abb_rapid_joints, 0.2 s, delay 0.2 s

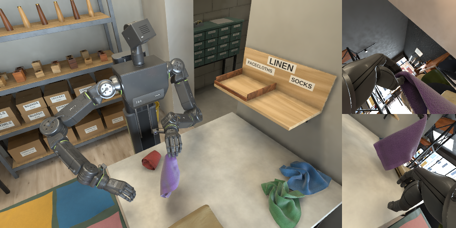R joints 24 73 -46 99 123 -28 -63, 491 -304 91, 22 25 -94, 64 69 34, 49, tips 13 8 105, 17 70 105, 3 70 105, -10 71 102, -23 73 92. L joints 33 4 -48 108 -24 -47 43, 565 -105 298, 76 -35 -55, -50 24 -84, 3, tips 13 -36 102, 18 -51 105, 4 -52 106, -11 -46 103, -23 -47 91. Torso joints 716. Base. Camera 1081 -342 907, -73 36 -58, 49 87 -8
T_ROB_R: MoveAbsJ [24.0,73.4,-46.5,98.8,122.9,-27.7,-63.4], vmax, fine, tool0;
T_ROB_R: g_MoveTo 49.4;
T_ROB_R: Set_thumb [12.5,8.3,104.8];
T_ROB_R: Set_index [17.4,70.3,105.3];
T_ROB_R: Set_middle [3.1,70.2,105.4];
T_ROB_R: Set_ring [-10.3,71.0,102.1];
T_ROB_R: Set_little [-23.3,72.7,92.1];
T_ROB_L: MoveAbsJ [33.4,4.0,-48.4,108.5,-23.7,-46.5,43.4], vmax, fine, tool0;
T_ROB_L: g_MoveTo 3.1;
T_ROB_L: Set_thumb [13.0,-35.5,102.1];
T_ROB_L: Set_index [18.3,-50.6,104.9];
T_ROB_L: Set_middle [3.5,-52.0,105.5];
T_ROB_L: Set_ring [-10.6,-46.4,102.6];
T_ROB_L: Set_little [-23.4,-47.4,91.3];
Set_torso [716.1];
Set_base [0.0,0.0,0.0];

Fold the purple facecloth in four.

T_ROB_R: Set_thumb [12.6,8.0,104.8];
T_ROB_R: Set_index [17.4,70.5,105.3];
T_ROB_R: Set_middle [3.2,70.0,105.4];
T_ROB_R: Set_ring [-10.2,70.6,102.1];
T_ROB_R: Set_little [-23.4,72.1,92.1];
T_ROB_L: MoveAbsJ [33.4,3.5,-48.1,108.4,-24.5,-45.9,43.7], vmax, fine, tool0;
T_ROB_L: g_MoveTo 0.1;
T_ROB_L: Set_thumb [14.3,-40.6,100.2];
T_ROB_L: Set_index [17.7,-44.5,102.8];
T_ROB_L: Set_middle [4.0,-47.8,104.1];
T_ROB_L: Set_ring [-10.6,-46.2,102.5];
Set_base [0.3,0.1,0.0];
